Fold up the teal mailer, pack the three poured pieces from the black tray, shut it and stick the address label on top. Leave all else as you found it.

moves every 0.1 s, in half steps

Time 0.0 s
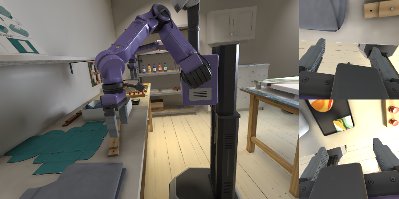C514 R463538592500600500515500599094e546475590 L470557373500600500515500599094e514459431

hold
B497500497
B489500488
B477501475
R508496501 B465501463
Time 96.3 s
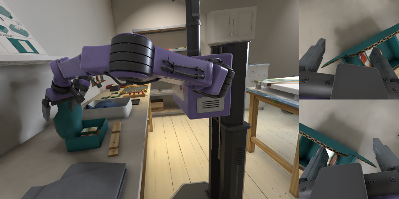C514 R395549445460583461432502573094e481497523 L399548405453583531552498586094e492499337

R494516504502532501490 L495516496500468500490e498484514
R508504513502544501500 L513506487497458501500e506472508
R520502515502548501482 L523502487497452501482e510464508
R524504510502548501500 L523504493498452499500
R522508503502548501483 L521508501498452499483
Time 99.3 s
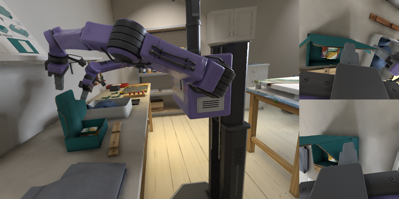C514 R398552463472582450474543586000e485500533 L398523419463587532491462592000e489488356

hold
hold
hold
hold
hold
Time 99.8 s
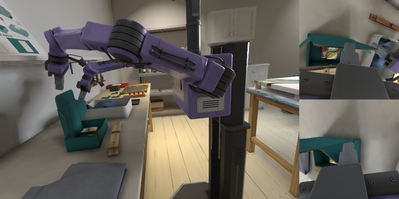C514 R395552461472582450474543586000e483501530 L398523419462587532491462592000e489488356

L499514497
L498528499
L498536499
L499532502e494516492
L500520500
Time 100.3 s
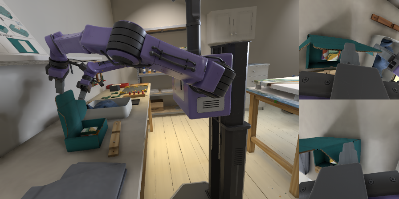C514 R396552461472582450474543586000e483501530 L398527419462587532491462592000e488490355

L506516500
R498502499 L518516502
L535516503
L545518504
L547522505
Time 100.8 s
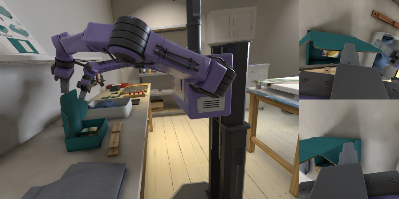C514 R396552461472582450474543586000e483501530 L404527419461586532491462592000e490488351

L543526504
L537530504
L530536504
L525542502e504506482
L520552502e502512482
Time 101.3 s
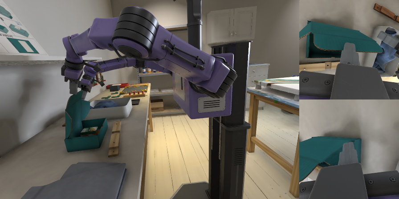C514 R396552461472582450473543586000e483501530 L412530420461586532491461592000e494486345

L518564502e499516483
L513576500e496518486
L508572501e495518490
L504560499
L502552501
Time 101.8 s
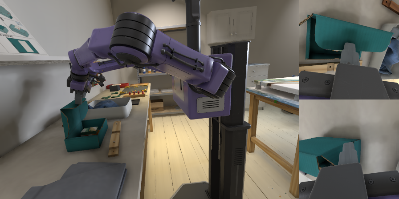C514 R395552461472582450474543586000e483501530 L415542420462587532491462592000e494489342

L496540501
L492528499
L500498500
L510468501
L518442502e514478496
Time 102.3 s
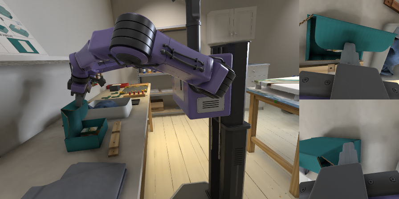C514 R395552461472582450474543586000e483501530 L415543420462587532491462592000e494489342

L520430502e516476497
L523438501e514478496
L523454495
L520482460502504501500
L513504422503508503500
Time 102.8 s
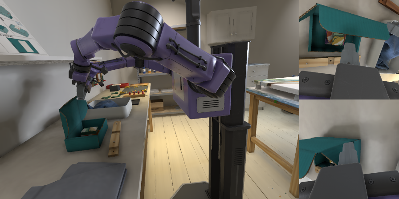C514 R395552461472582450474543586000e483501530 L420533418462587532492462592000e497485340

L508520387505512504500e541542408
L502530374504514506500e546554406
L490544377504514506500e540562418
L475556391504514506500e529562438
L454572415504514506500e506564464
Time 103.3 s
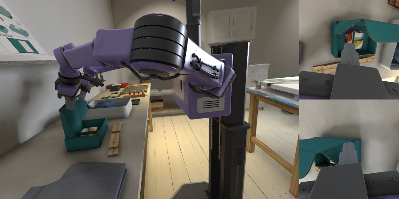C514 R396552460472582450474543586000e483501530 L418541393462584539503458591000e506496322

L435580441504512506500
L419568477503510503500
L415546508503506503500
L439522520
L467508517
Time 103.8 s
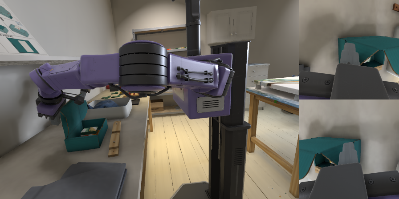C514 R395552461472582450474543586000e483501530 L403552390463582544509456590000e499504326

hold
hold
hold
hold
R499500485 L496500520
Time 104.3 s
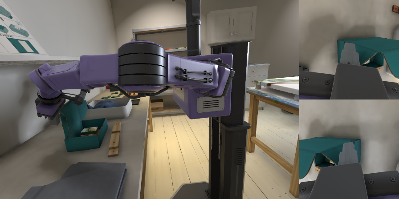C514 R395552460472582450474543586000e483501530 L403552390462582544509456589000e498504327

R502500467e490502484 L493498534
R506500456 L494498542
R508500456 L499500542
R511500461 L504500539
R515498467 L509500537
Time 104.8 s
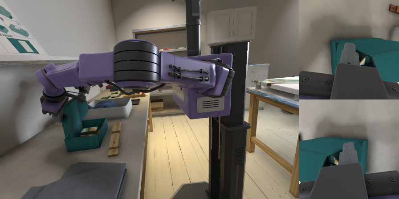C514 R396552453472582451474543586000e481500527 L402552397462582543509456590000e495503331

R525502475 L520502530500500500500
R537506485 L533506521e510496489
R556514491 L553514519e521500473
R570524492 L569524521e526502466
R578538494 L575538521e528504465
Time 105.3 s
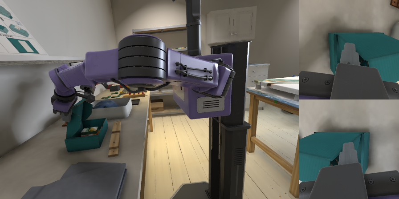C514 R404554452471583451474542587000e485498531 L409554400461582542508458590000e498502328

R578550494 L575550521e528506467
R571564494 L569564521e521512473
R561574493 L559572519e513518481
R547574490 L544574519
R534570492 L531570514
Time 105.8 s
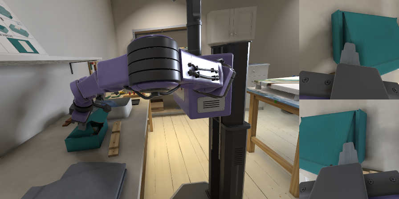C514 R418567454471583452474542587000e489498538 L423567401461582542508458590000e503503322

R520550504 L520550498
R511528518e508520520 L508528484
R518496529502500494500e517508525 L480492472507502492500
R532472532505502491500 L447462468507502485500
R552456528510502489500 L421438478509502480500
